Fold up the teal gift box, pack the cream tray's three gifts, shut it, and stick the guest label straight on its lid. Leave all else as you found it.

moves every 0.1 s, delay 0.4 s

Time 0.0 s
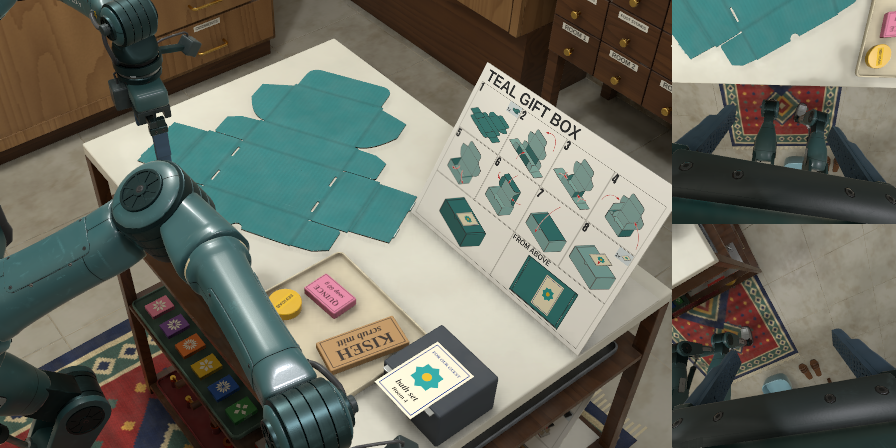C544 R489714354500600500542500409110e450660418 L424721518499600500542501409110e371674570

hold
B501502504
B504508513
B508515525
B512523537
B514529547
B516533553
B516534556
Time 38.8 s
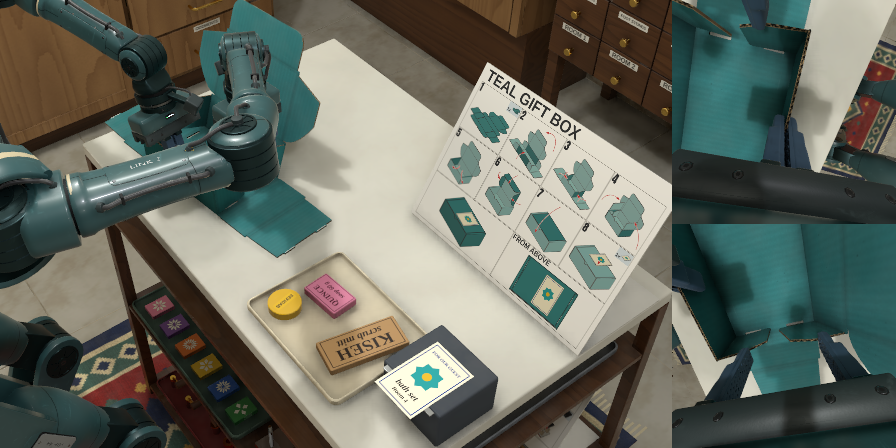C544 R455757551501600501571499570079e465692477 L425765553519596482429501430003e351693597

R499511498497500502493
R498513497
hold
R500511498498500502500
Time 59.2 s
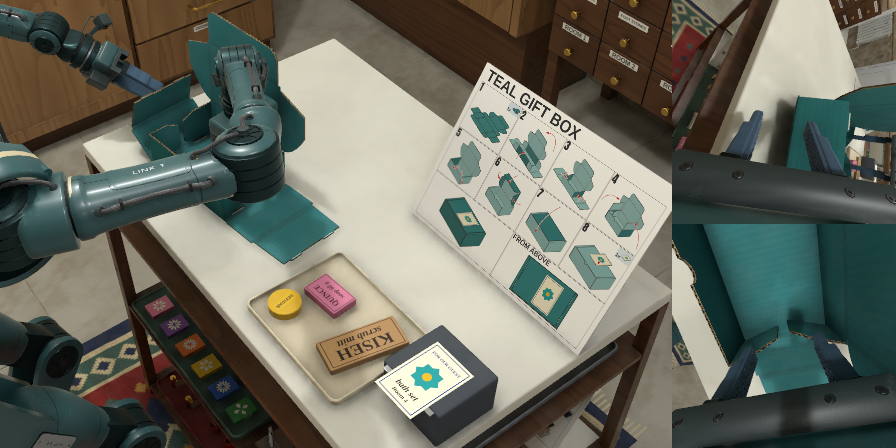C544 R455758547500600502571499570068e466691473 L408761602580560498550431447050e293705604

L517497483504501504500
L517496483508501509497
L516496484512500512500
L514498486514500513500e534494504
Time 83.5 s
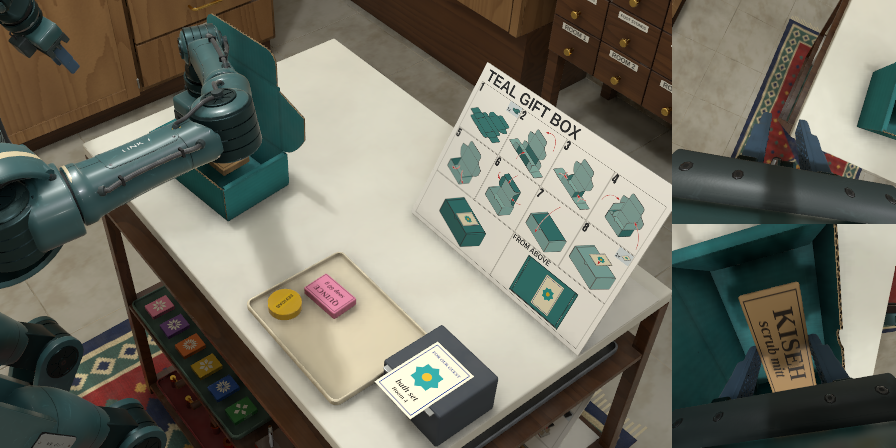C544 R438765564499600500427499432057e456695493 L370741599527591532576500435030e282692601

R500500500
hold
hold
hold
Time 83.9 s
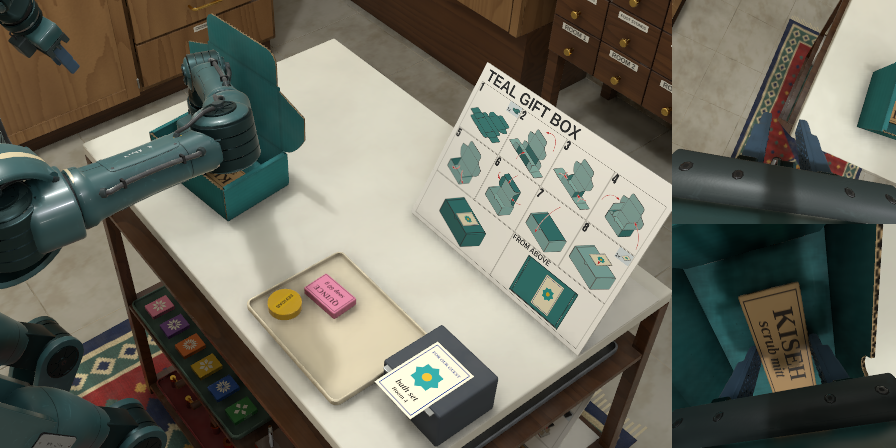C544 R438773564499600500427500432057e456697493 L370741599527591532576500435030e282692601

hold
R500474500
R501449499
R507440492e508466486
R513449480
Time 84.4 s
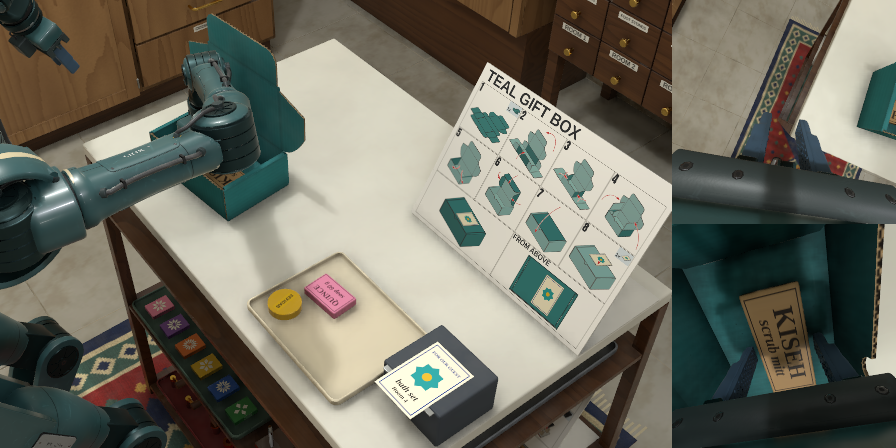C544 R438773564499600500427500432068e456697493 L370741599527591532576500435030e282692601

R523468466
R532488454499500500494
R536500449499501500500
R536504448e517499445
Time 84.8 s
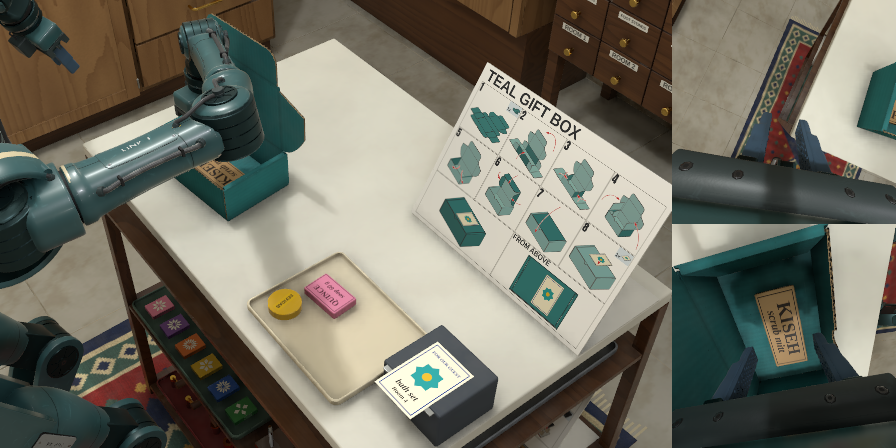C544 R440752560500600500427500432068e459686487 L370741599528591532576500435030e282692601

R536505447e513501443
R536504447e508501446
R536504448500501500500
R535504448
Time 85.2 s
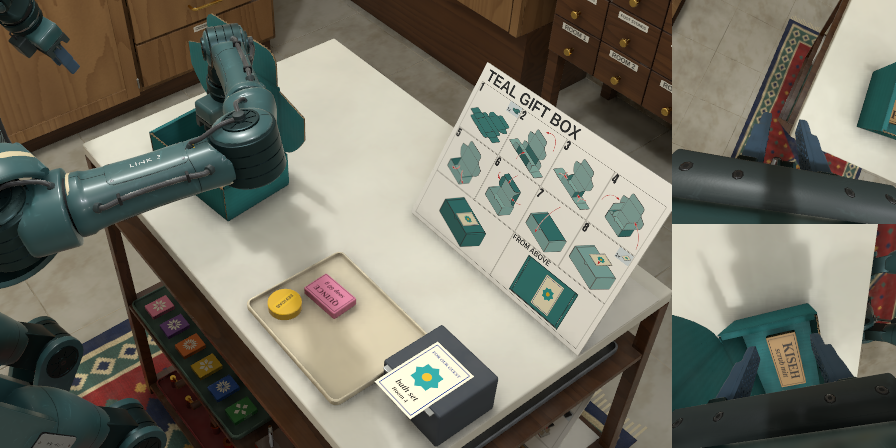C544 R455749540500600500426500432062e468684466 L370741599527591532576500434030e282692601

R535504449
R535505449
R535505449499501500500e491504457
R534504449e489502460
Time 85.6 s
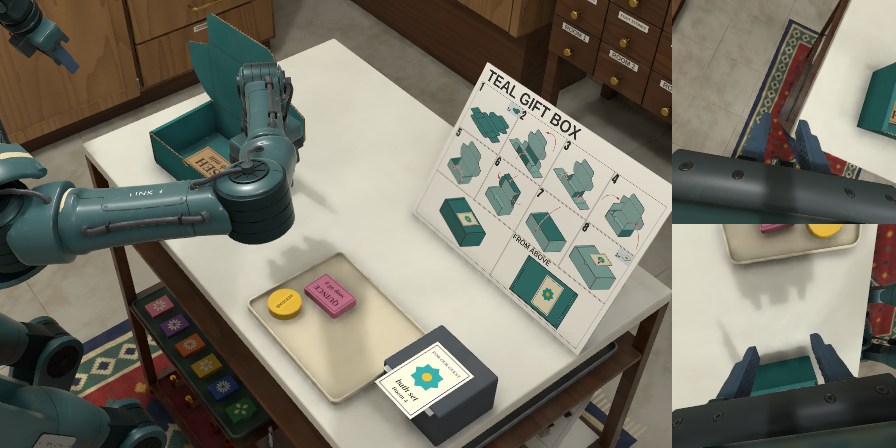C544 R470751518500600501426501433062e470686442 L370741599527591532576500435030e282692601

R529502458
R522502468
R512502483
hold
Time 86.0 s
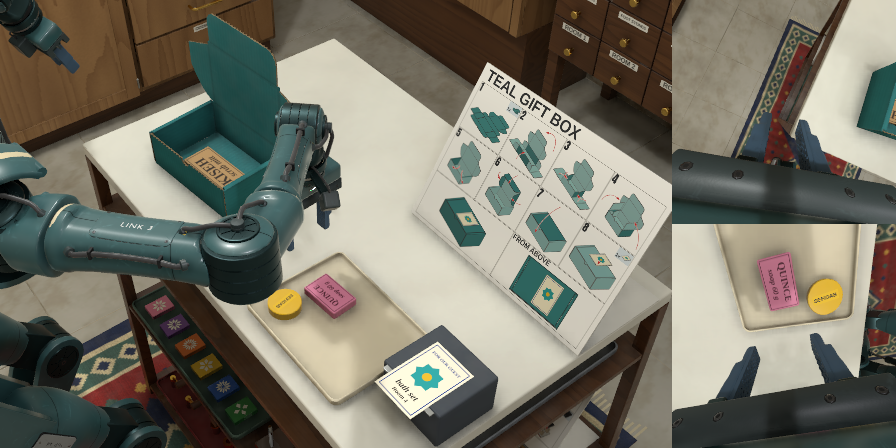C544 R485753496500600500425500434062e466688423 L370741599528591532576500435030e282692601

hold
hold
R499516501
R499532502
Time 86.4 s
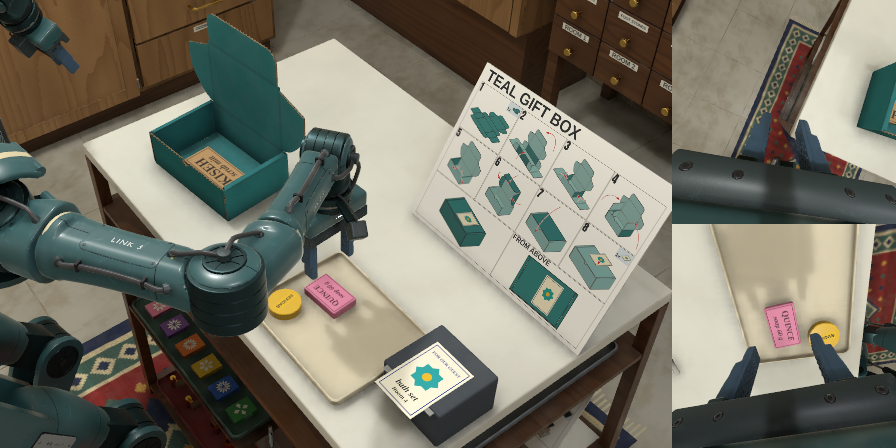C544 R491753487500600500425500434062e464689417 L370741599527591532576500435030e282692601

R499540502
R500537502
R500529500
R500520499
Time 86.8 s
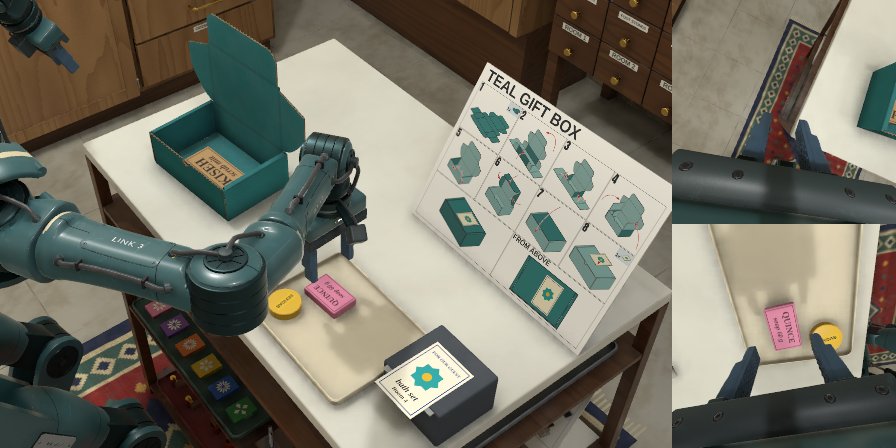C544 R491760488500600500425500434062e464691418 L370741599527591532576500435030e282692601

R500509500
hold
hold
R499500500500500500474
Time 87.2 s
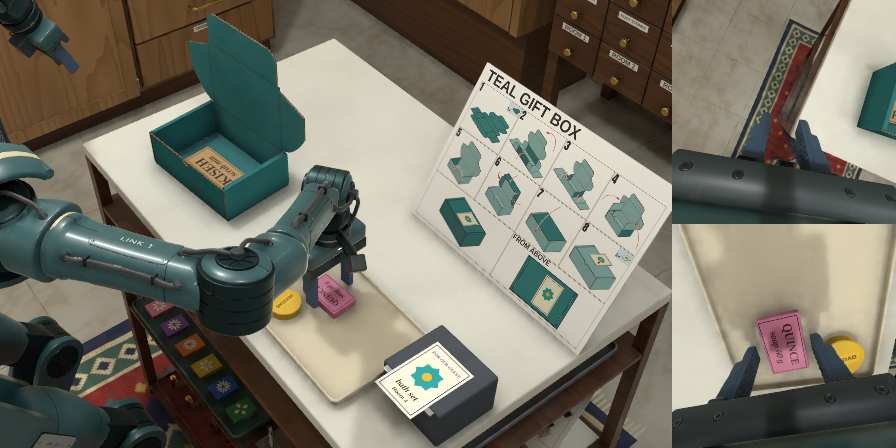C544 R491773488500600500425500434062e466694421 L370741599527591532576500435030e282692601

hold
hold
hold
hold
hold
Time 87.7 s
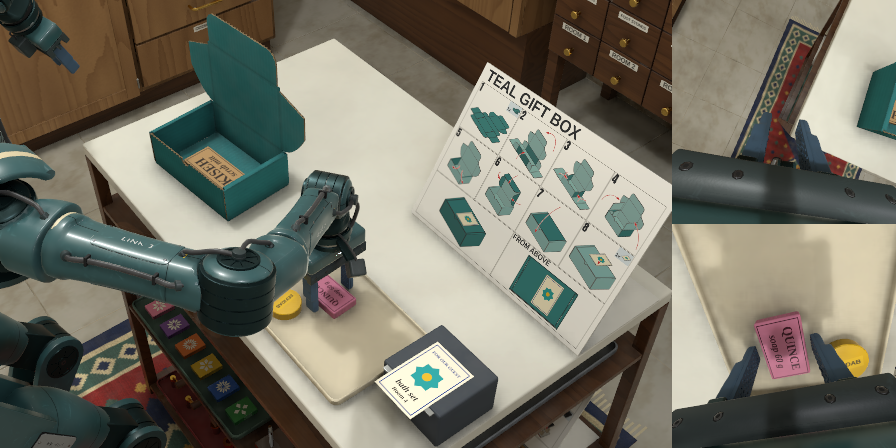C544 R490773488500600500425500434055e466695421 L370741599527591532576500435030e282692601

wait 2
R500472500
R499445502e497484494
R492437513500499500500e500481502
R482449526e504484513
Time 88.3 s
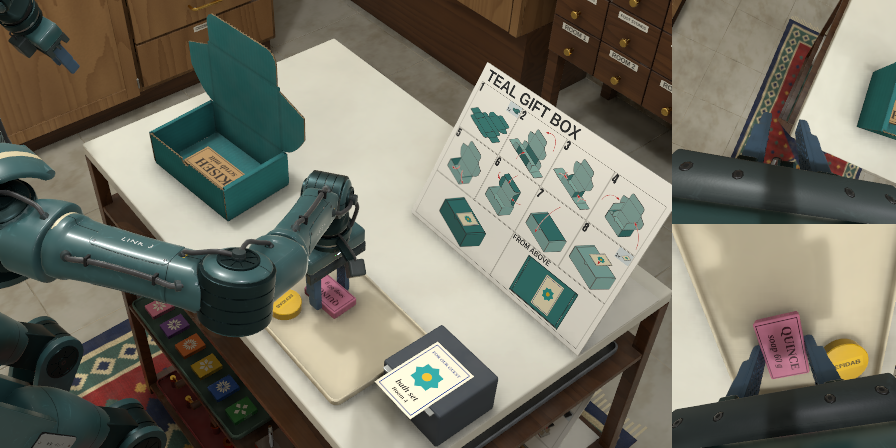C544 R490773488500600500425500434047e466695421 L370741599527591532576500435030e282692601

R472470541e509487529
R464489551e511490541
R461500555500499500500e510492548
R461502555
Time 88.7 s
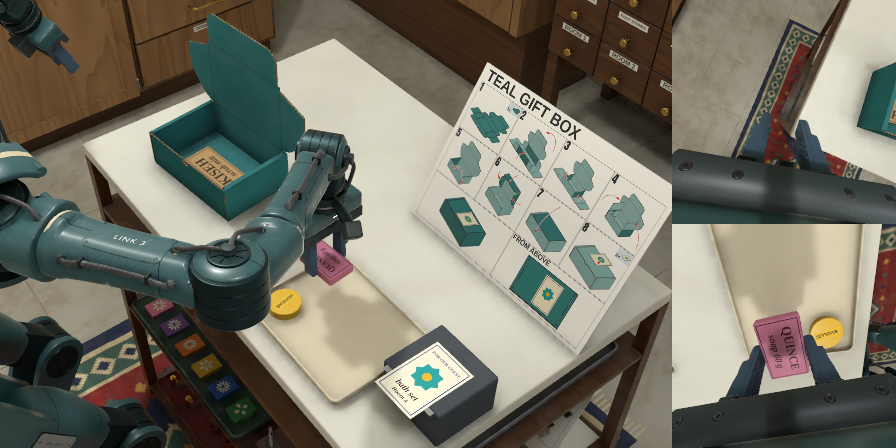C544 R487751493500600500426500433047e465688421 L370741599527591532576500435030e282692601

R461501555
R460501556
R461501556e495497559
R461502555e490497559
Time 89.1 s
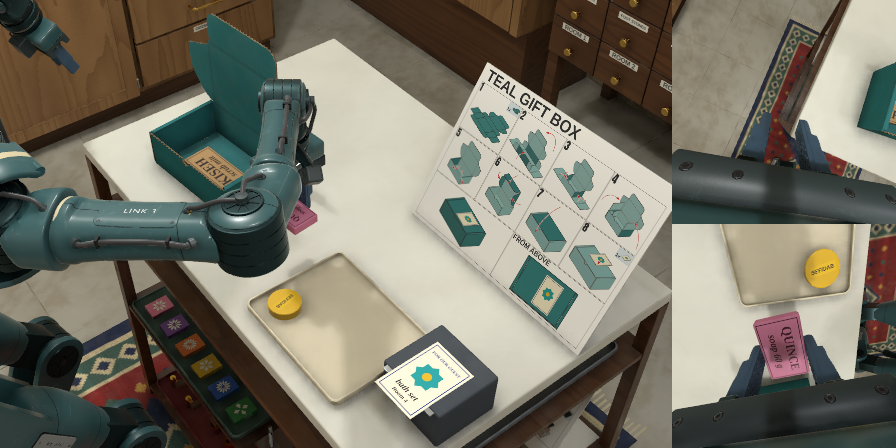C544 R471749515500600499426500432047e469685441 L370741599527591532576500435030e282692601

R461502556501499500500e485500560
R461502556e480502559
R461501555e475502556
R462501553
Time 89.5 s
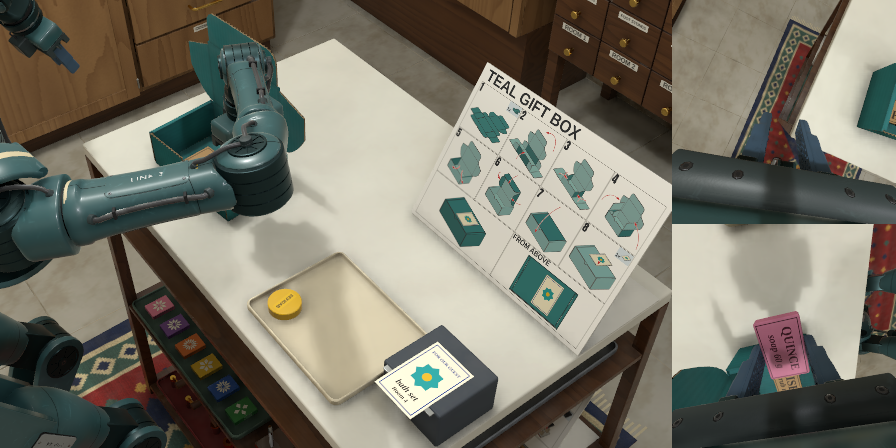C544 R454749539500600499426499432047e468684466 L370741599527591532576501435030e282692601

R468501545
R477500534501499500500
R488500518
R497500506
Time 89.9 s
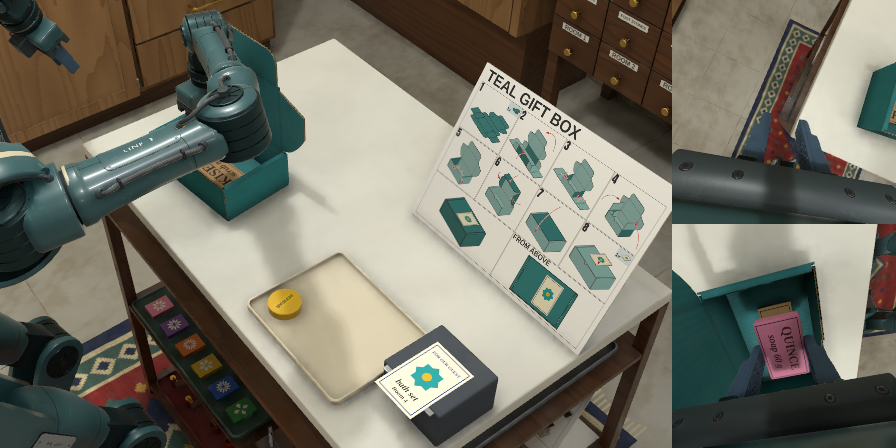C544 R437750562500600499427499432047e457685490 L370741599527591532576500435030e282692601

hold
hold
R501516499
R502532498
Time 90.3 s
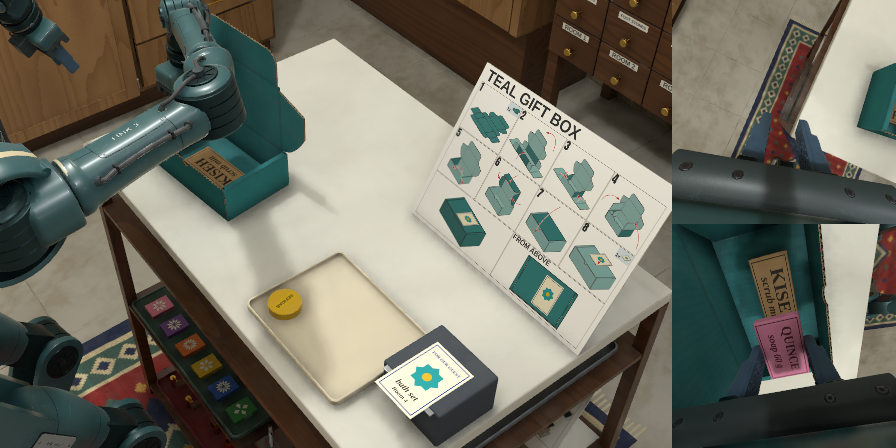C544 R431750571500600500427500431047e451686499 L370741599527591532576500435030e282692601

R502541498e499517503
R501537499e498516504
R499527500
R500518500
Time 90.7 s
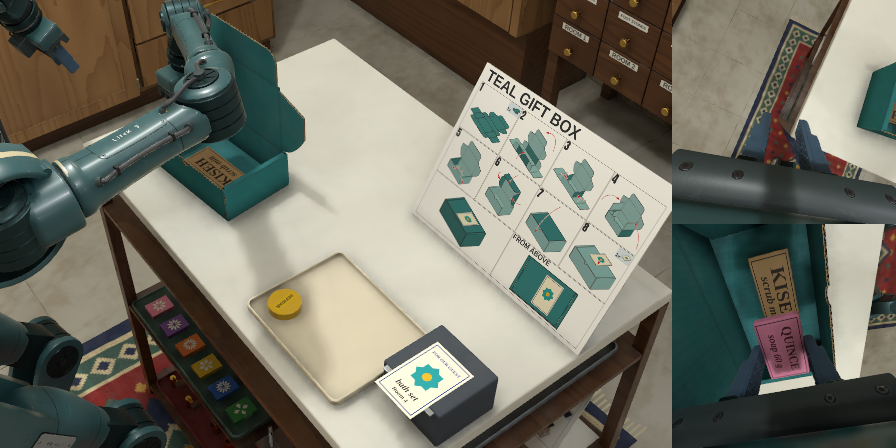C544 R431757571500600500427500431047e451690499 L370741599527591532576500435030e282692601

R501508500
R500503499500500500511
hold
hold
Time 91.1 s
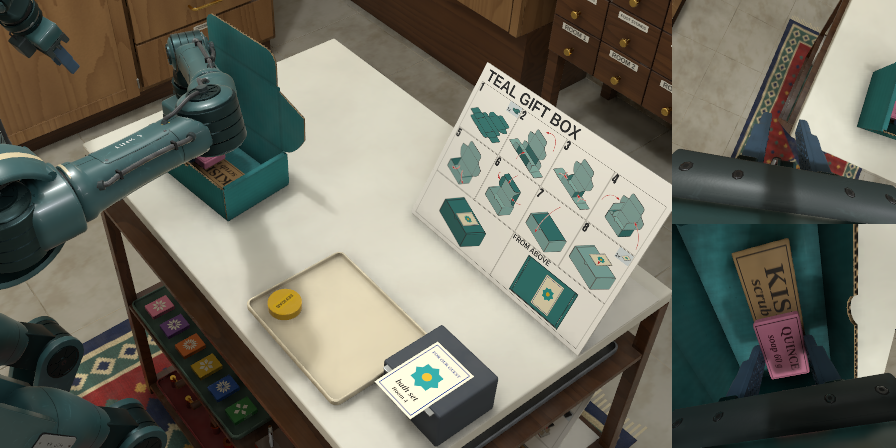C544 R431769571500600500427500431047e450696500 L370741599527591532576500435030e282692601

hold
hold
hold
R500473500
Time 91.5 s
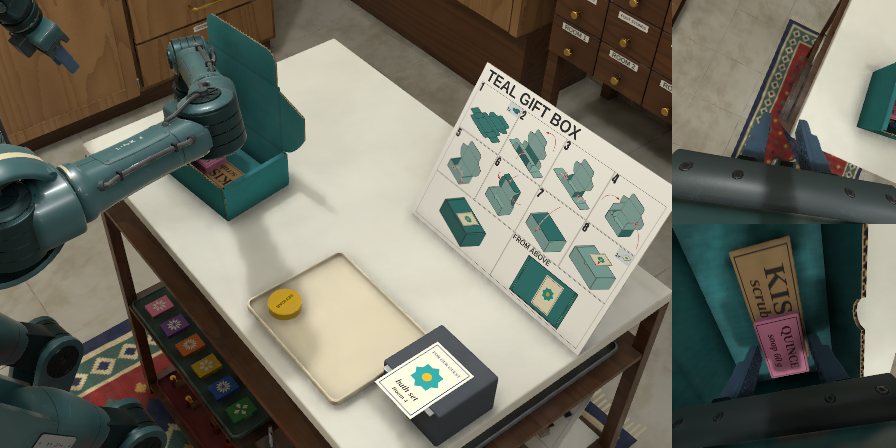C544 R431770571500600500427500431058e450696500 L370741599527591532576500435030e282692601

R502449498500498500500
R508444485500489500500
R514459468499478500510e521474469
R522478454500467500500e528482455
R526495446500460500500
R527504442499456500500
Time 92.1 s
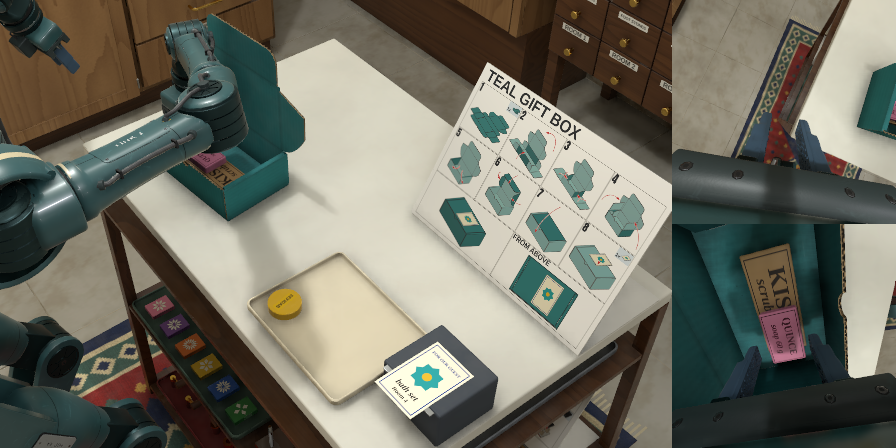C544 R432756570500600500429500429058e453688496 L370741599527591532576500435030e282692601

R527504442499456500500
R527504441499456500500
R527505442499456500500e511502440
R527505441499455500500
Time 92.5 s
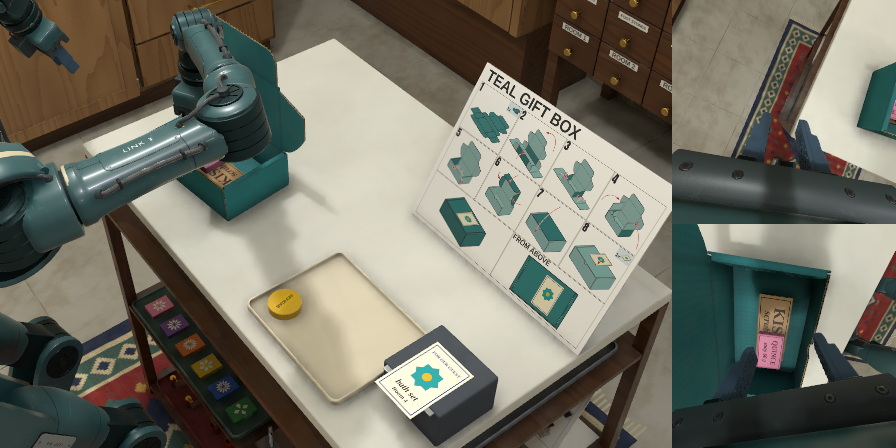C544 R441749550500600501471501404068e465684475 L370741599527591532576500434030e282692601

R527504442499456500500
R527505442499457500500
R527506442499456500500
R527505442499456500500
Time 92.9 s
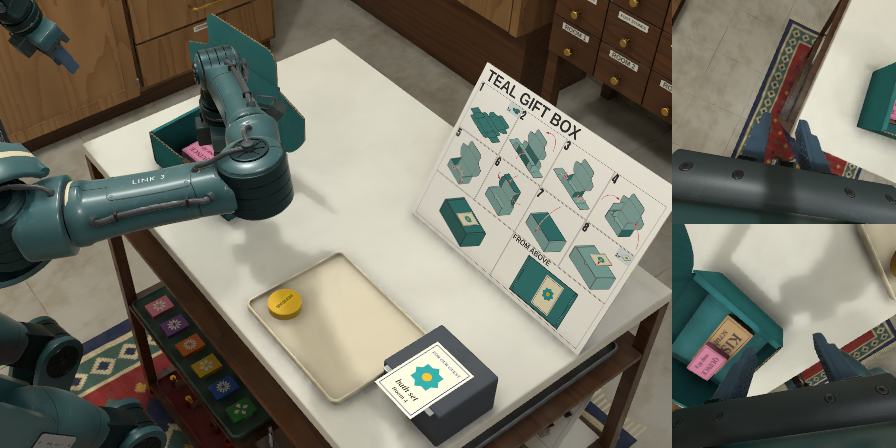C544 R453750526501600501535500406068e470686449 L370741599527591532576500435030e282692601

R526504444499458500500
R522503453500464500500
R516502465500472500500
R509501481499484500500
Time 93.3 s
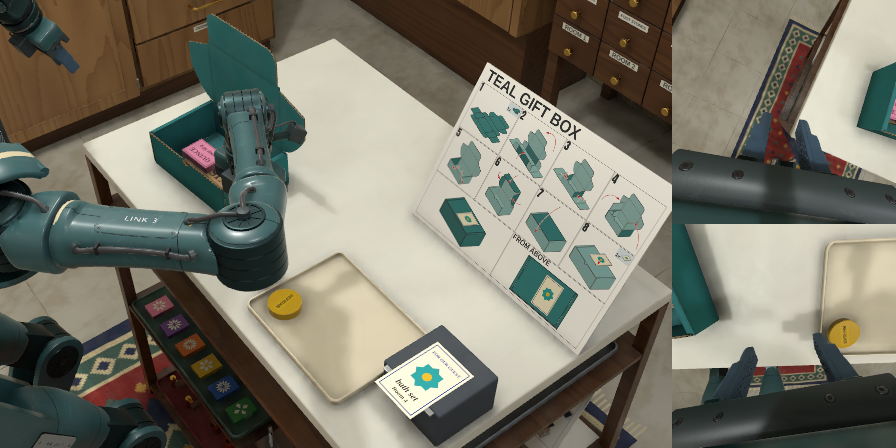C544 R464752502500600501584500445068e466690423 L370741599528591532576500434030e282692601

R503501494
hold
hold
R501516500
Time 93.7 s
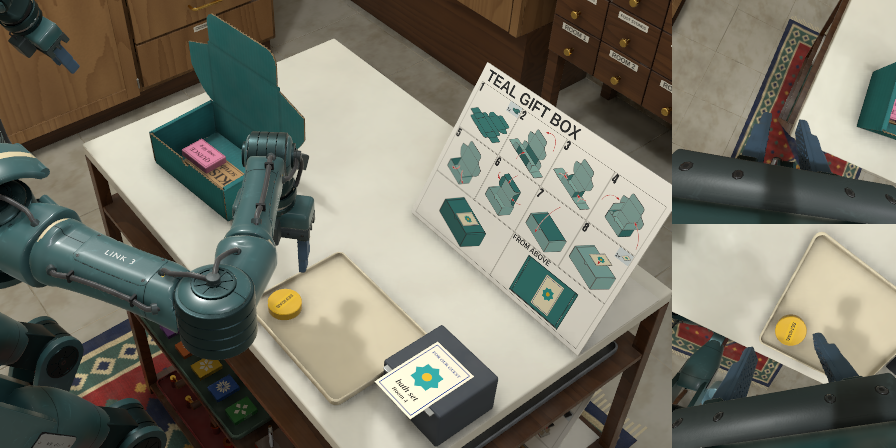C544 R472753484500600501599500489068e460692409 L370741599527591532576500435030e282692601

R502532500e501503504
R502540499e503503506
R501537500
R500529500
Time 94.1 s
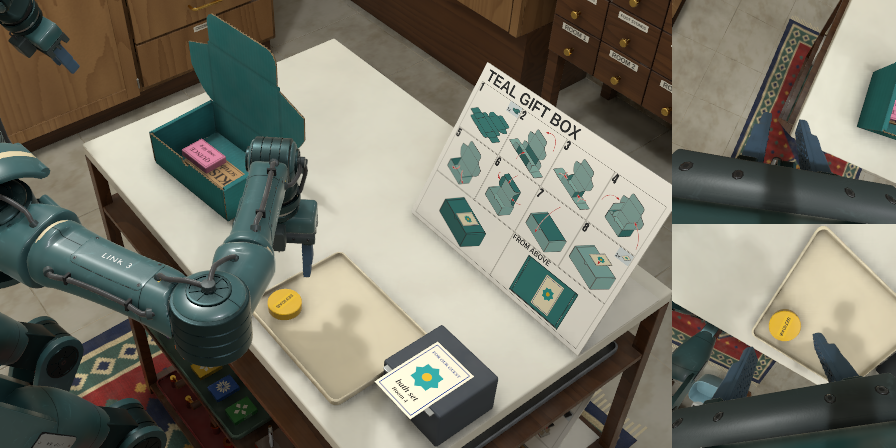C544 R473754483500600500600500491068e460693409 L370741599527591532576500435030e282692601

R500520500
R500510500
hold
hold
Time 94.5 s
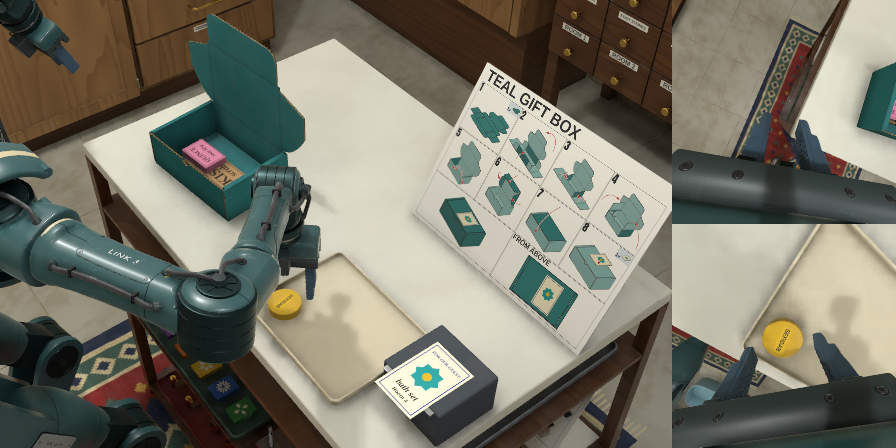C544 R473770483500600500600500491068e462694412 L370741599527591532576500435030e282692601

R500499500500500500474
hold
hold
hold
